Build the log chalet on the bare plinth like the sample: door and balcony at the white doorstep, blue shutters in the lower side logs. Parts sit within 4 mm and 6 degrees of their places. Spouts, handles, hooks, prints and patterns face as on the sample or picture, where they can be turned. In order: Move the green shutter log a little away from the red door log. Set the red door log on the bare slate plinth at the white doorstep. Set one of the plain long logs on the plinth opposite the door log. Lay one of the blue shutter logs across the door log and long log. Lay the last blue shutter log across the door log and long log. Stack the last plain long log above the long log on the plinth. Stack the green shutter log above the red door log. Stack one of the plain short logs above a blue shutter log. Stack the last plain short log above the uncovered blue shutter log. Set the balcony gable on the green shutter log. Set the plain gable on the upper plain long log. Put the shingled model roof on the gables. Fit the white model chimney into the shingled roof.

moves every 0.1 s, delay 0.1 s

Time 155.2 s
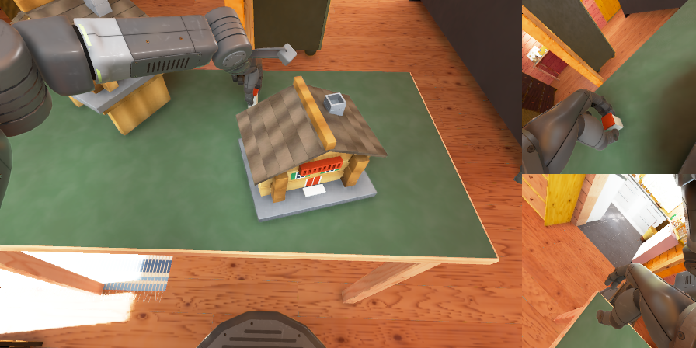C556 R606583298500600500523500403050t515514625i524579625m507579625r490540566l478539560e629521255 L494604379500600500482500402020t515470624i523435625m506434625r490460566l479461560e429538305

Lt500499500i500501500m500501500r500500501l500501500
Lt501485496i499509498m500507498r499500500l500500499
Lt503470487i499517494m500514494r500499498l500500498
Lt504465482i498519492m499517492r500500497
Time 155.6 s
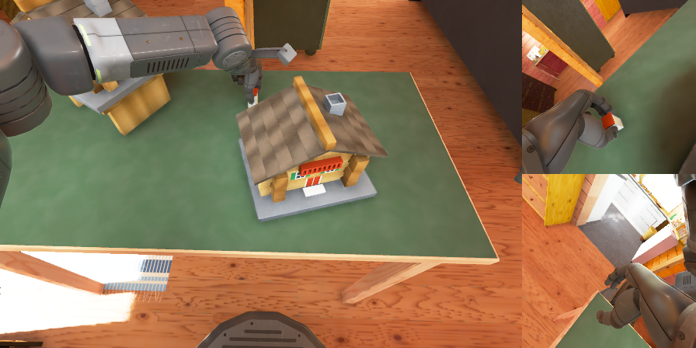C556 R606583298500600500523500403050t515514625i524579625m507579625r490540566l478539560e629521255 L494604379500600500482500402016t516467623i523436625m506436624r490460565l479461558e429538305

L499497499t503468485i498519493m499517493r500500497l501499498
L499493499t503471487i497517494m499515494r500500497l501499498
L501485499t502474489i498516495m500514495l501499498e503492500
L503475498500499500500t502476490i498513496m500512495r500500497l500500498e505485499
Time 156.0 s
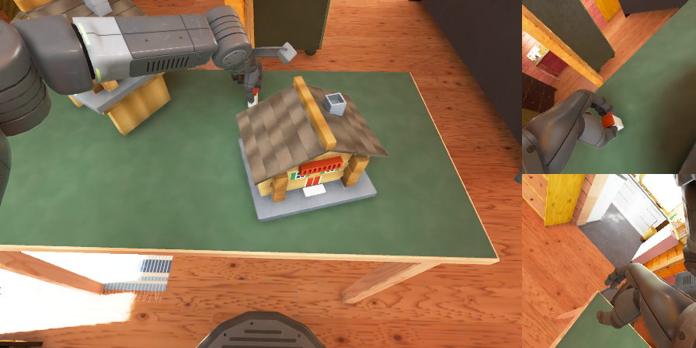C556 R606583298500600500523500403050t515514625i524579625m507579625r490540566l478539560e629521255 L494602379500600500482500402015t516466623i524437625m506436625r490459561l479460555e429537305

L511466496500497500500t501480493i498511497m499510496l500500498
L523461494500495500500t501484494i498509497m499508496r500499497l500500498
L535462491500493500500t501487496i499508498m499507498l500499498
L541466489500491500500t501488497i499507498m500506498
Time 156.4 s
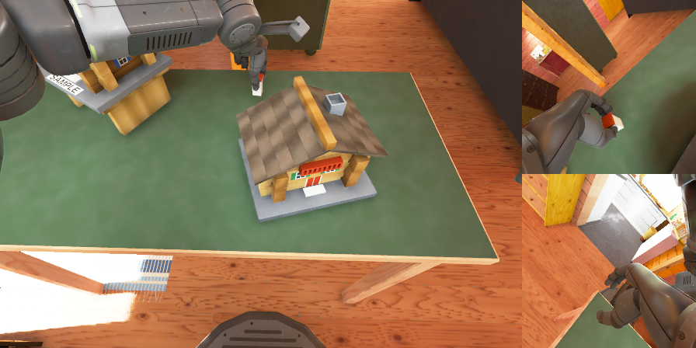C556 R606583298500600500523500403050t515514625i524579625m507579625r490540566l478539560e629521255 L501590378500600500487500401016t516467624i523437625m506436625r490459558l479460552e436530305

L544468487500490500500t501488496r499499499e545482497
L543470483500489500500t501487496l500499499e545485495
L539470476500489500500t501488496r499499499e537492495
L534470469500489500500e529499496
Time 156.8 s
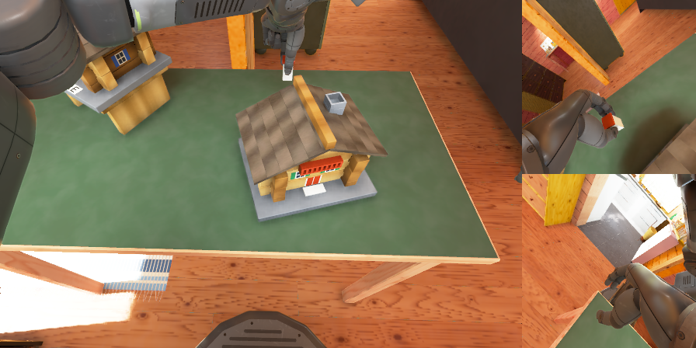C556 R606583298500600500523500403050t515514625i524579625m507579625r490540566l478539560e628521255 L518577372500600500501500400016t515468624i523437625m507436625r490458556l478458551e452524304

L527471462500489500500t501486496r500499499e522501497
L520471457500490500500e516495496
L514473453500490500500e512488494
L511477450500491500500e509483493
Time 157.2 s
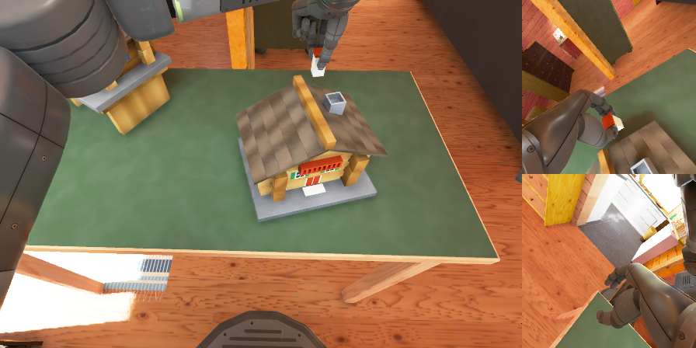C556 R606583298500600500524500403050t515514625i524579625m507579625r490540566l478539560e628521255 L528567359500600500514500401016t515468624i523437625m507436625r490457556l478458551e458523303

L509485456500493500500e508486493
L506497467e506493496
L503504481499498500500
L500506491
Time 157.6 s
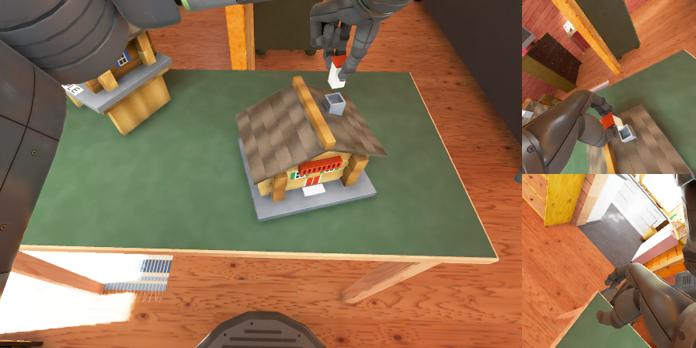C556 R606583298500600500523500403050t515514625i524579625m507579625r490540566l478539560e628521255 L532561342500600501524501403016t515468624i523437625m507436625r490457556l478458551e460518301

Lt501488496
hold
L499499499
hold
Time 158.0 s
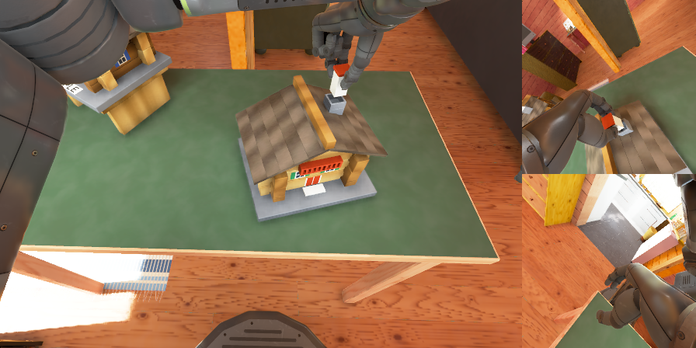C556 R606583298500600500524500403050t515514625i524579625m507579625r490540566l478539560e628521255 L533563341500600500525500403016t515468624i523437625m507436625r490457556l478458551e460518301

Lt501486496
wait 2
L499501499501499501500
L500503498501498501500
L500504498
hold
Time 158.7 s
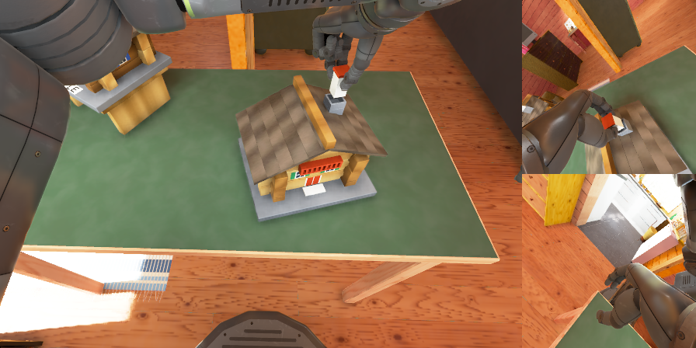C556 R606583298500600500523500403050t515514625i524579625m507579625r490540566l478539560e628521255 L533564341499600501526501404016t515468624i523437625m507436625r490457556l478458551e461518301

L498501499
Lt501488496
hold
hold
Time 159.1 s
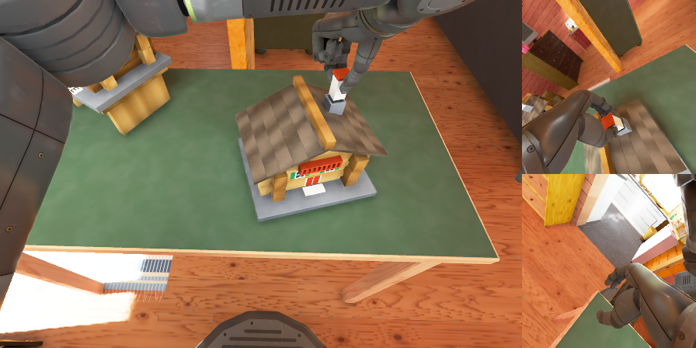C556 R606583298500600500523500403050t515514625i524579625m507579625r490540566l478539560e628521255 L533565341499600501527501404016t515468624i523437625m507436625r490457556l478458551e461519301

L499500499
L499501499500499500500t501486496
L499503498
L499505498
L499506499
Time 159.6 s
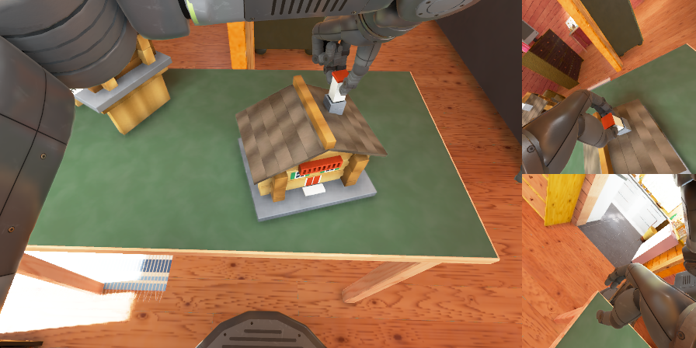C556 R606583298500600500523500403050t515514625i524579625m507579625r490540566l478539560e628521255 L533566341499600500527501404016t515468624i523437625m507436625r490457556l478458551e461519301

L499506499
L499504499
L499502499
hold
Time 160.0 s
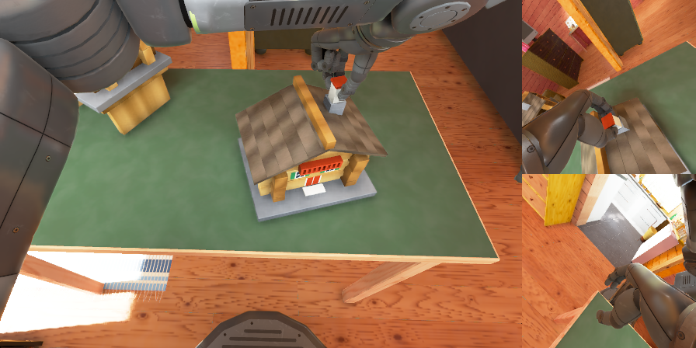C556 R606583298500600500523500403050t515514625i524579625m507579625r490540566l478539560e628521255 L533568341499600500527501404016t515468624i523437625m507436625r490457556l478458551e461520301

Lt501488496
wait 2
Lt501494498i500503499m500503499
Lt500499500i500499500m500500501
Lt500501500m500499500
Lt500501500i500498500m500498500
Lt500502500i500498500m500498499
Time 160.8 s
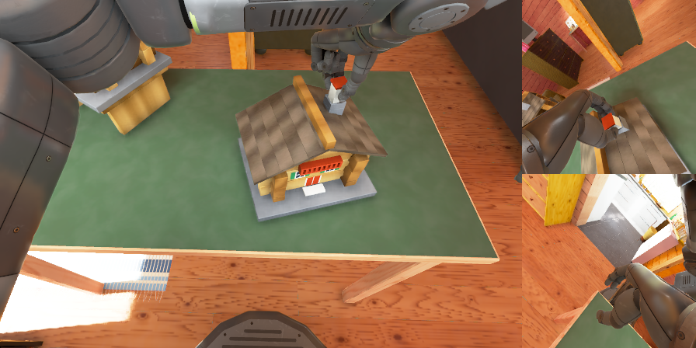C556 R606583298500600500523500403050t515514625i524579625m507579625r490540566l478539560e628521255 L533568341499600500527501404020t516470624i523435625m507435625r490457556l478458551e461521301

Lt500502500i500497500m500497500
Lt500509500i500492500m500492500r500501504l500502503
Lt500514500i500487500m500487500
Lt500518500i500483500m500483500r500502507l501502506
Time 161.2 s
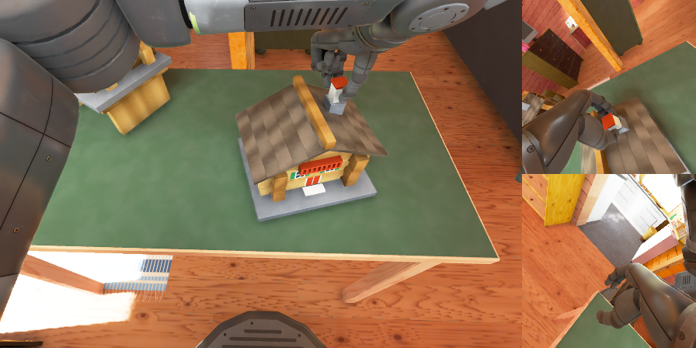C556 R606583298500600500523500403050t515514625i524579625m507579625r490540566l478539560e628521255 L533568341499600500527501404036t515477624i524427625m507427625r490458559l478460553e461521301

Lt500519500i500482500m500482500l500500504
Lt500515500i500487500r500500504l501500502
Lr500500502l500500502
Lr500500502
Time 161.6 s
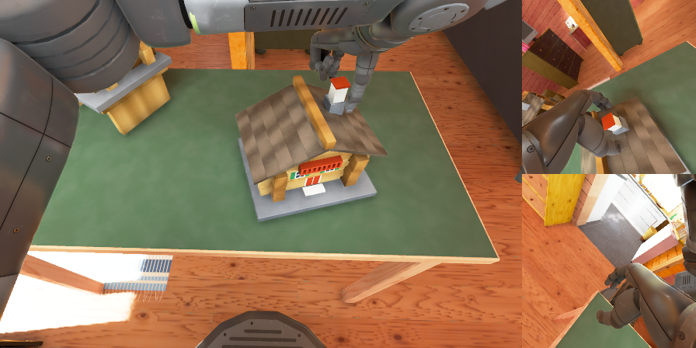C556 R606583298500600500523500403050t515514625i524579625m507579625r490540566l478539560e628521255 L533568341499600500527501404072t515497624i524409626m507409625r490459564l478460557e461521301

hold
Lr500500502l500500501
Ll501500501
L499498499
hold
L499497499l500501501
L498496499
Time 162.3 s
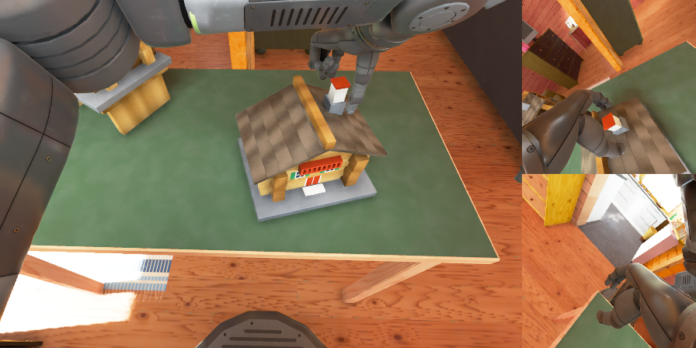C556 R606583298500600500523500403050t515514625i524579625m507579625r490540566l478539560e628521255 L533568341499600500527501404074t515498624i524408626m507409625r490459566l479460559e461521301

L498494499
L499492499
L499485499
L499477498
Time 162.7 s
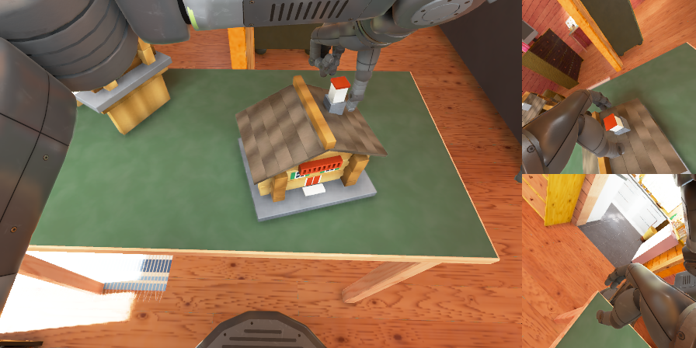C556 R606583298500600500523500403050t515514625i524579625m507579625r490540566l478539560e628521255 L533566341499600500527501404074t515498624i524408626m507409625r490459566l478461560e461519301

L499466498500500499500
L499455499e506479490
L499453499e506476487
L499462499e505476486
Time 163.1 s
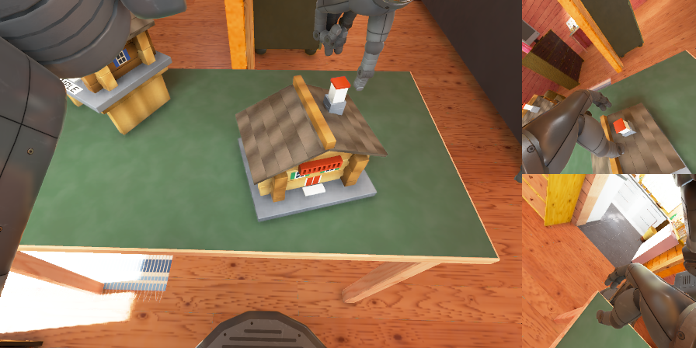C556 R606583298500600500523500403050t515514625i524579625m507579625r490540566l478539560e628521255 L533552341500600500527500404074t515498624i524408626m507409625r490459566l478461560e463511297

L499477499499501499500e504483490
hold
L498496499
hold
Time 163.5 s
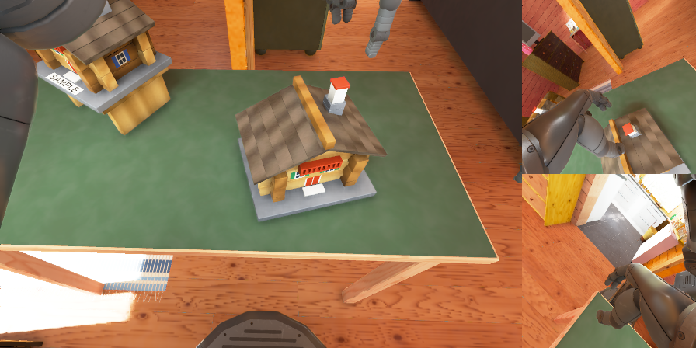C556 R606583298500600500523500403050t515514625i524579625m507579625r490540566l478539560e628521255 L533544341501600499527499404074t515498624i524408626m507409625r490459566l478461560e463507295

hold
hold
L499499499
hold
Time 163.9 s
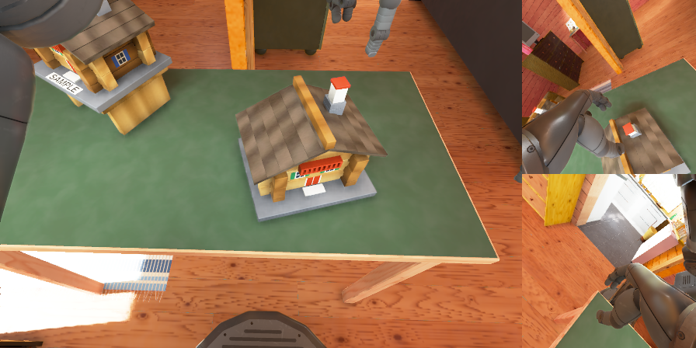C556 R606583298500600500523500403050t515514625i524579625m507579625r490540566l478539560e628521255 L533544341501600499527499404074t515498624i524408626m507409625r490459566l478461560e463507295

hold
hold
hold
hold
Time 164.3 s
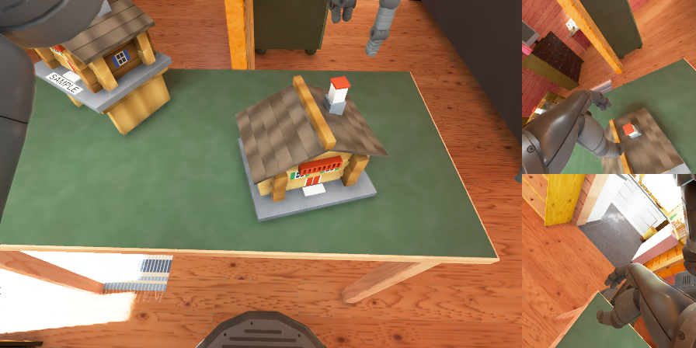C556 R606583298500600500523500403050t515514625i524579625m507579625r490540566l478539560e628521255 L533544341501600499527499404074t515498624i524408626m507409625r490459566l478461560e463507295

done
